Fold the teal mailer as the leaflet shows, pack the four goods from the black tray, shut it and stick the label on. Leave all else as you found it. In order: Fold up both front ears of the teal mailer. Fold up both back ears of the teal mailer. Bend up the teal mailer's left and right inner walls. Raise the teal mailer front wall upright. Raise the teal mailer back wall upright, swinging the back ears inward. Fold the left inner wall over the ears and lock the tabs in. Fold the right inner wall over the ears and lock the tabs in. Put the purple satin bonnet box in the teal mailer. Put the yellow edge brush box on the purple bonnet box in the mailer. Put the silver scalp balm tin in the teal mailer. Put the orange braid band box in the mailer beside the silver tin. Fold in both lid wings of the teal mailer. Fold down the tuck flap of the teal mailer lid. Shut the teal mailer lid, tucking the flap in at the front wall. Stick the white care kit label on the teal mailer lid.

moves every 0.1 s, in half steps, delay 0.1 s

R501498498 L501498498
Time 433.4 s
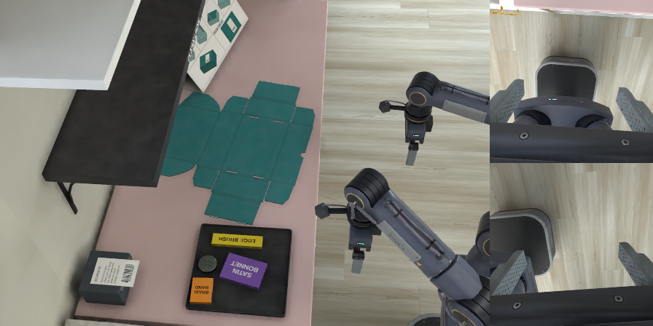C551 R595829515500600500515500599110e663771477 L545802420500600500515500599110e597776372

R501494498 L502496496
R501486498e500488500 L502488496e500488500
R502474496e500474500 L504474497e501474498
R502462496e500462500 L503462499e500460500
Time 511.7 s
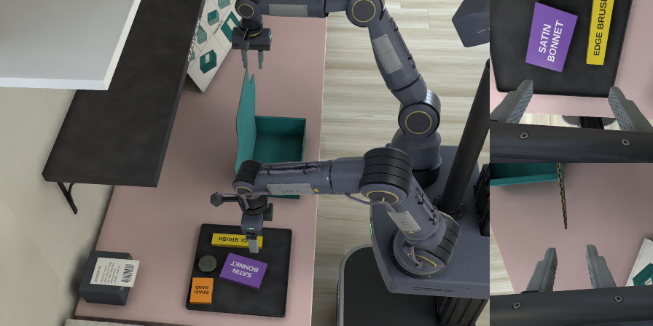C551 R485803581499600499401499513035e562739563 L485820443500600500514500599090e553730419

L487518486500508500500
L474538473500516500500
L466550466500520500500
L467550467500520500500
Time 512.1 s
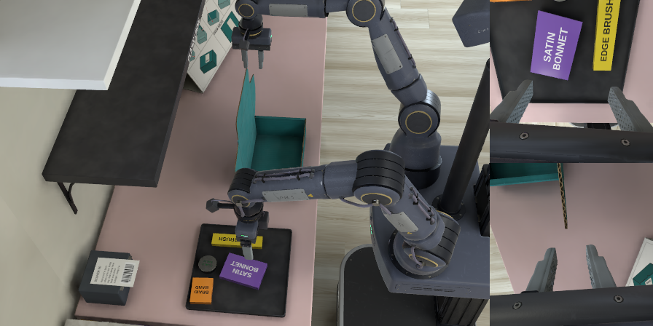C551 R485803581499600499401499513035e562739563 L482825440500600500521500598090e550731419

L467548467499520502500
L471544469499518502500
L482528479
L494510490500504500500
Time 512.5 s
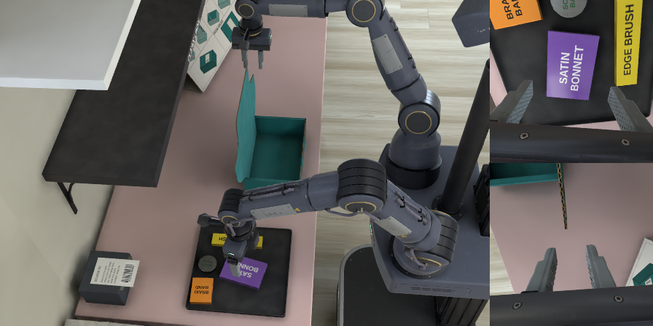C551 R485803581499600499401499513035e562739563 L475835433500600500534500594090e542736418

hold
hold
L502498501
hold
L502498501
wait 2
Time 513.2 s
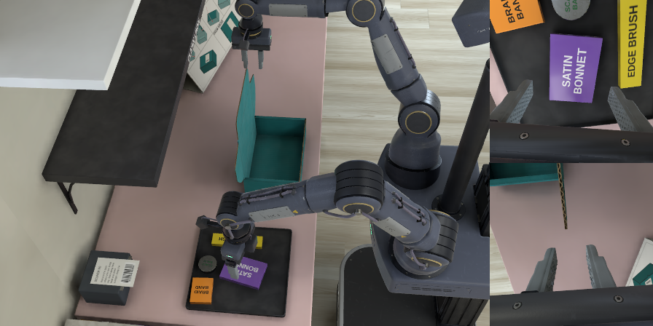C551 R485803581499600499401499513035e562739563 L475835433500600500535500594090e541737418

hold
L502538501
L501578503502498501500
L501586503
L501560503500498500497
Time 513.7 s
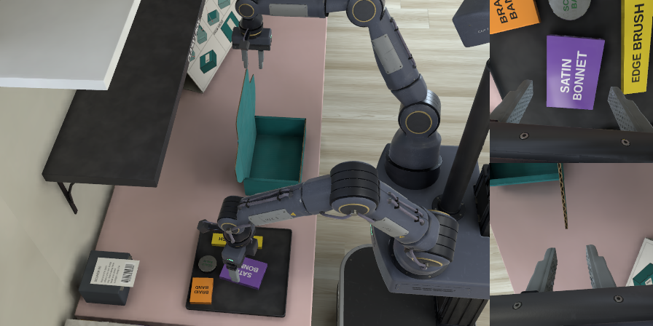C551 R485803581499600499401499513035e562739563 L475843433500600500534500594090e537740418

L502534501
L502518501
hold
L503500499499500502497
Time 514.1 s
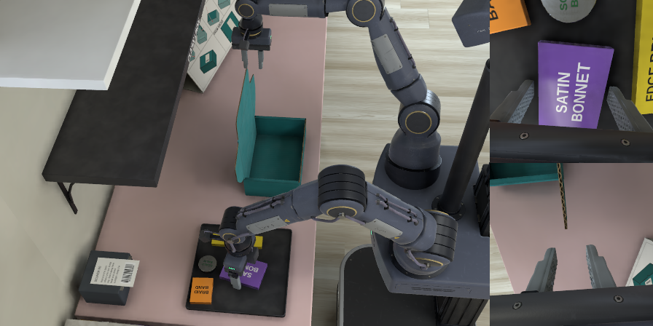C551 R485803581499600499401499513035e563739563 L474852434501600500534500594087e533743420

hold
L501498498502500501497
hold
L501498498500500500497
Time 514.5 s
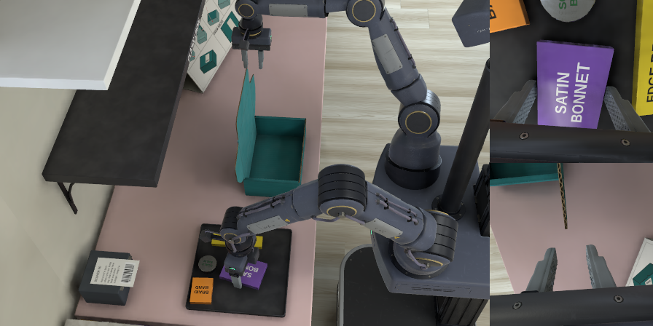C551 R485803581499600499401499513035e562739563 L475853434500600500534500594081e533743420

L502498501
L502498501500500500497
hold
L501498498500500500497
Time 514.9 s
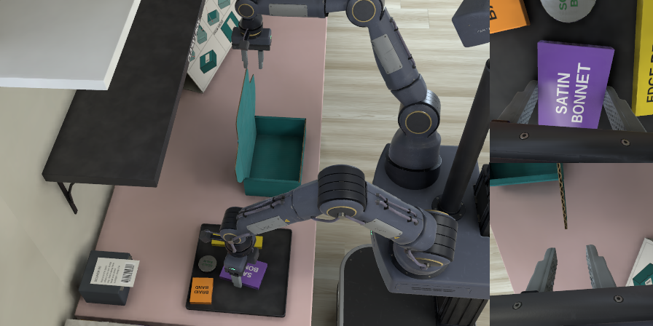C551 R485803581499600499401499513035e562739563 L474853434500600500534500594075e533743420

hold
L503500499500500500497
hold
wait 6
L503478499
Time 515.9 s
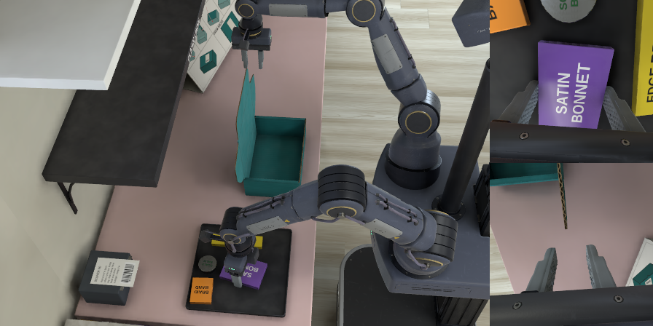C551 R485803581499600499401499513035e562739563 L474853434500600500534500594074e533743420

L504450500
L510416515500498500500
L521398533500496500500
L539416568500494500500
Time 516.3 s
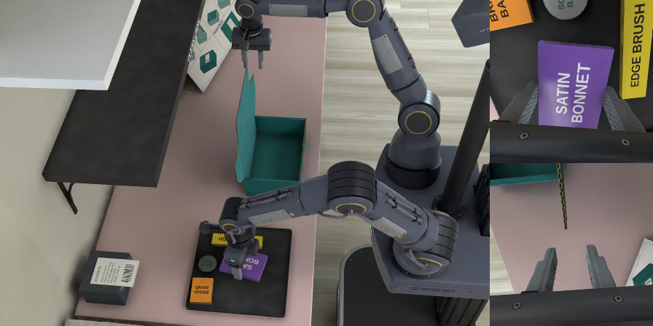C551 R485803581499600499401499513035e563739563 L476841436500600500533500595074e538739419

L556446595500492500500
L565468609500490500500
L567474614500490500500
L564478615500490500500
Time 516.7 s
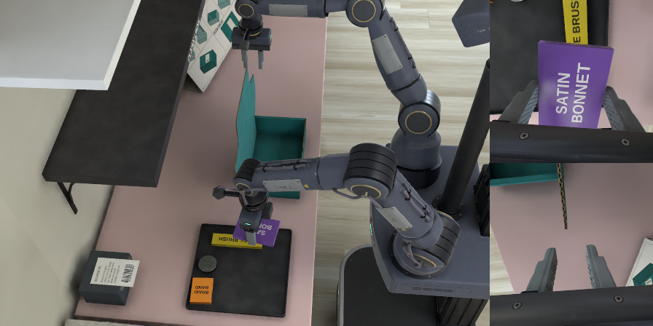C551 R485803581499600499401499513035e562739563 L486830455500600500527500596074e547733424

L559482616500490500500
L550488621501490498500
L538494626501492498500
L527500629502492501500
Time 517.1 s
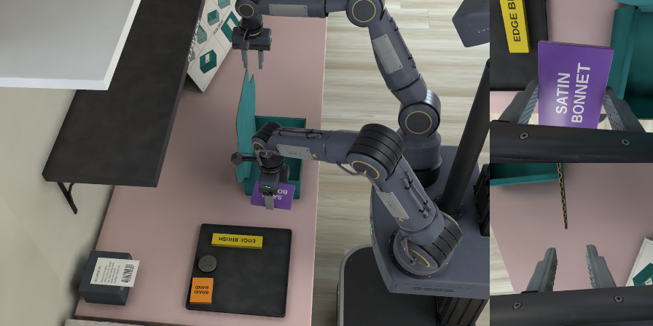C551 R485803581499600499401499513035e562739563 L497827480500600499520500598074e551731434

L520502630502492501500
L516502633500492500500
L512502628
L512504633
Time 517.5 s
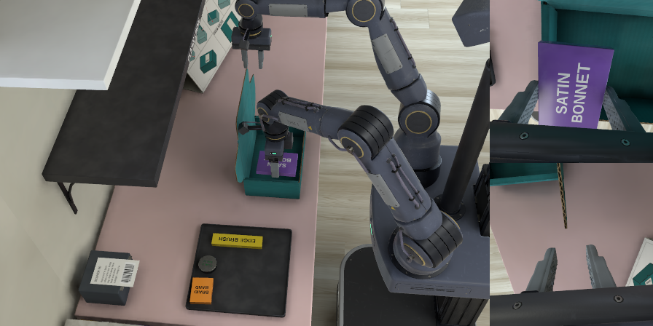C551 R485803581499600499401499513035e562739563 L500827508500600499514501599074e548736452

L510504623
L509502604
L508502576
L504500540
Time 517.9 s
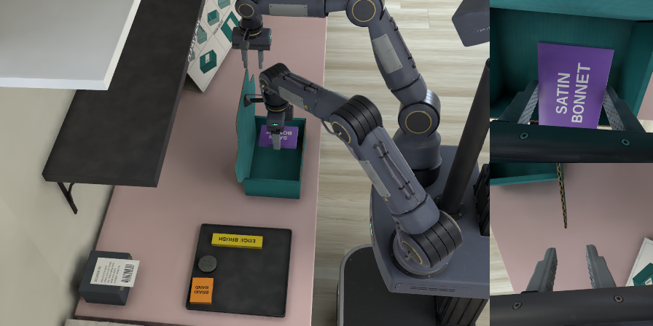C551 R485803581499600499401499513035e562739563 L502828532500600499514501599074e546747470

hold
hold
L501498498502500501500
L501502498
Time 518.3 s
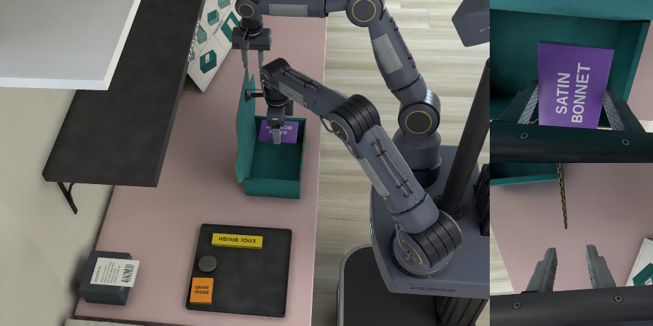C551 R485803581499600499401499513035e562739563 L502828536500600499514501599074e546750474

L496522500
L490544502
L492562503
L497568501
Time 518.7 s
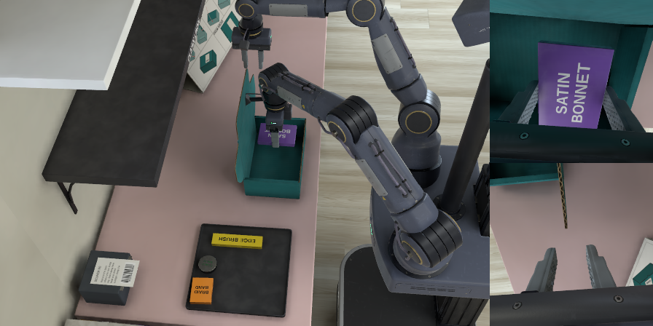C551 R485803581499600499401499513035e562739563 L501835537500600500514500599074e545752475

L501570498
L499566497
L502552496
L502538496
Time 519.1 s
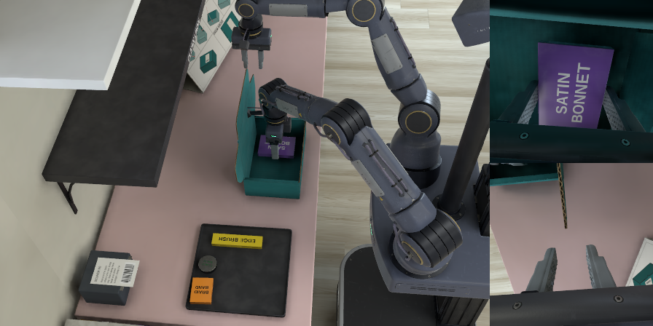C551 R485803581499600499401499513035e562739563 L500849537500600500514500599074e542757478

L501518498
L501508498500498500510
hold
L501500498500500500500
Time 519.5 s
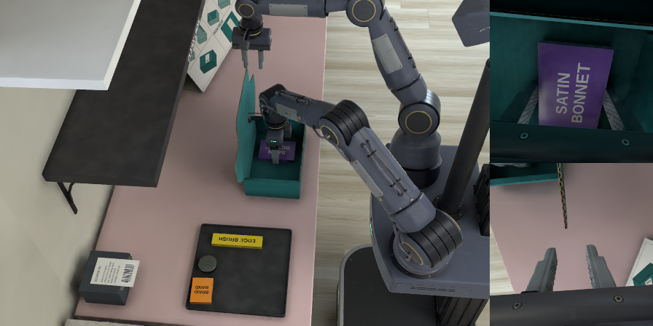C551 R485803581499600499401499513035e562739563 L500853537500600500514500599074e541759479

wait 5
L502498496
hold
hold
hold
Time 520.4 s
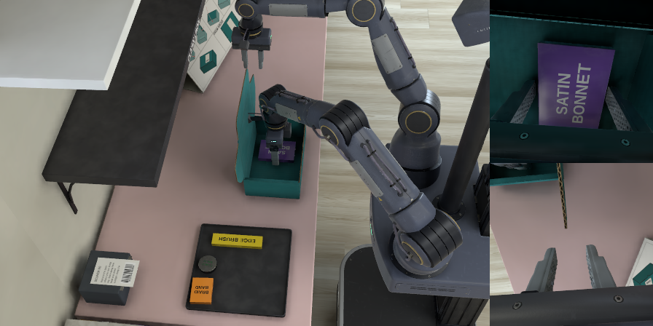C551 R485803581499600499401499513035e562739563 L500853536500600500514500599084e541760479

L501464498
L502428496
L503392495
L501384485
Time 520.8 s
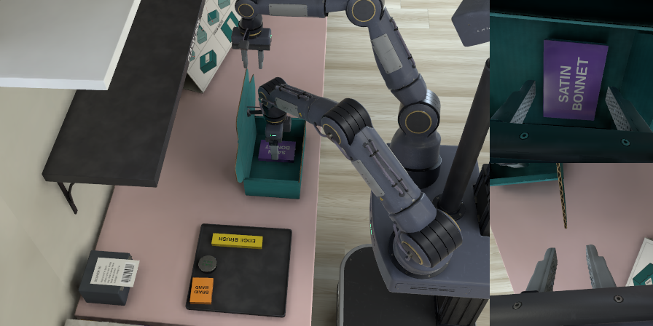C551 R485803581499600499401499513035e562739563 L500844536500600500514500599084e542757477

L496398451
L491432409500500500465
L488466381
L486486371
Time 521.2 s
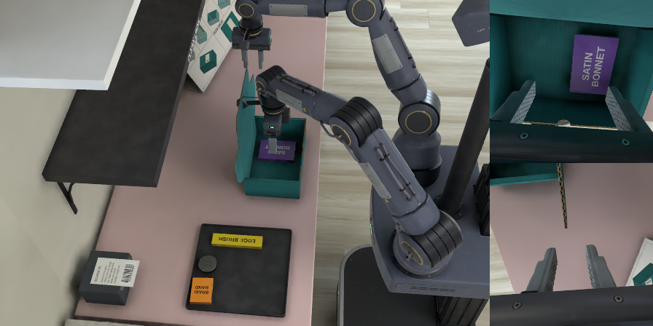C551 R485803581499600499401499513035e562739563 L499826524500600500514500599084e546745467

L487498369
L486500366500498500500
L486500366
L487498369
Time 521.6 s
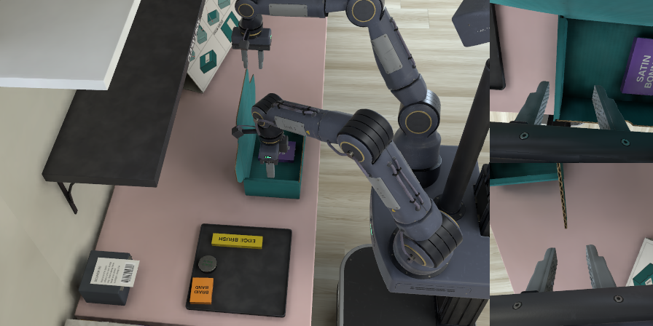C551 R485803581499600499401499513035e562739563 L496825497500600501513499599049e548735448

L486498366
L484500367498498499500
L470506376
L451516391
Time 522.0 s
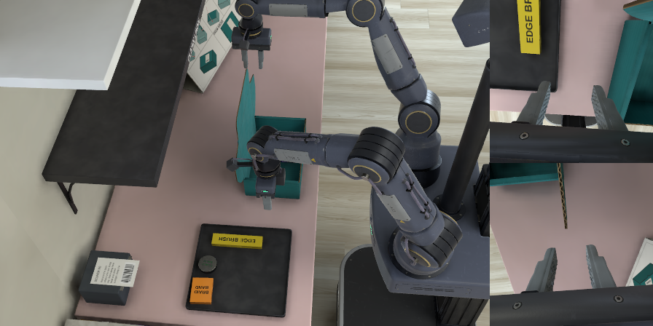C551 R485803581499600499401499513035e562739563 L493825470500600500513500599049e551731432

L420530433
L398540471
L405540496
L427530502499498502500
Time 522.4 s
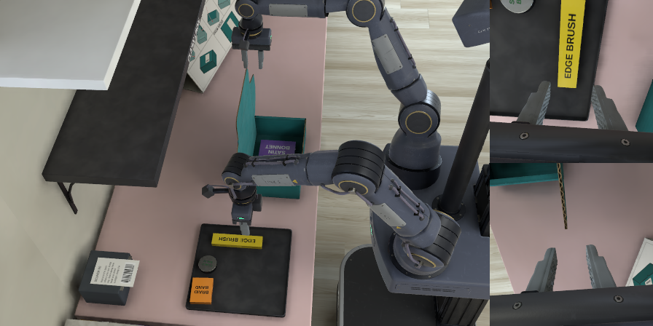C551 R485803581499600499401499513035e562739563 L476832457501600500512500599049e542736429

L461514505
L487504502
L500500500
hold
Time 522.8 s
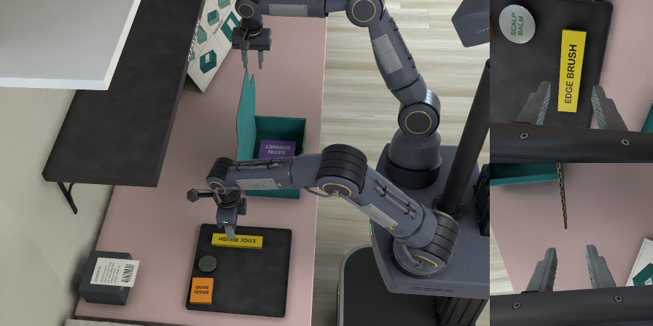C551 R485803581499600499401499513035e563739563 L468835458500600500512500599049e534742432

hold
hold
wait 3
L506540497
L512578495
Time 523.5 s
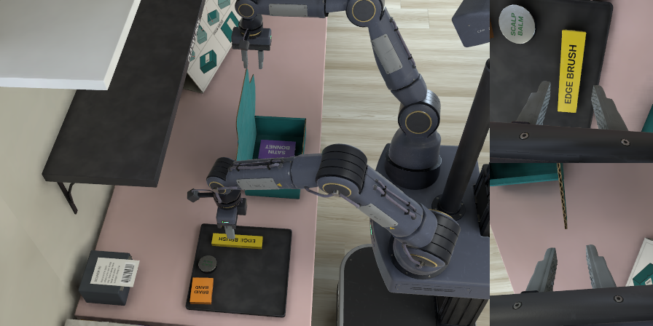C551 R485803581499600499401499513035e562739563 L468836458500600500512500599049e534742432

L510584494
L505560498502500501497
L503534499
L503518499
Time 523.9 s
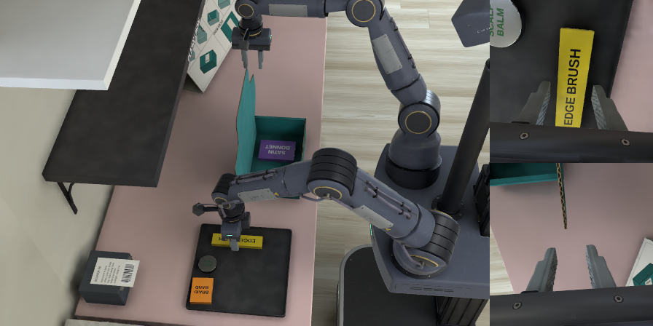C551 R485803581499600499401499513035e562739563 L470851457500600500512500599049e530746433

hold
L503502499500500500497
hold
L501498498500500500497
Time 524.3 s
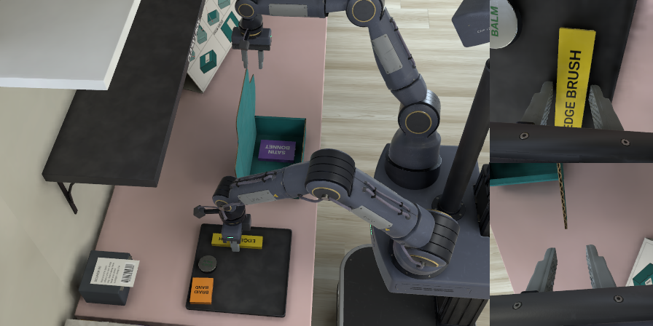C551 R485803581499600499401499513035e563739563 L470853457500600500512500599043e529747433

hold
L501498498500500500497
hold
L503498499500500500497
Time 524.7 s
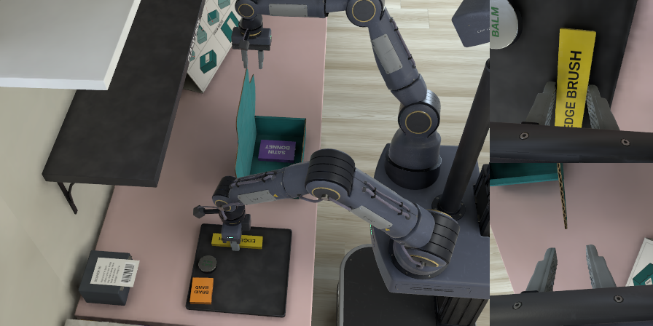C551 R485803581499600499401499513035e563739563 L470853457500600500512500599037e529747433

hold
L503498499500500500497
hold
hold
L501500498500500500497
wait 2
L501476498
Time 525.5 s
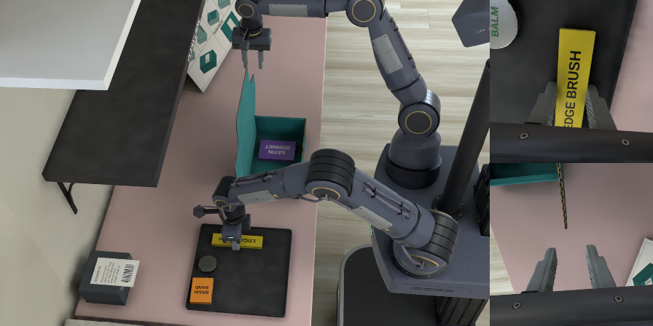C551 R485803581499600499401499513035e563739563 L470853457500600500512500599033e529747433

L504448500
L515416501
L532402503
L563414508500502500500
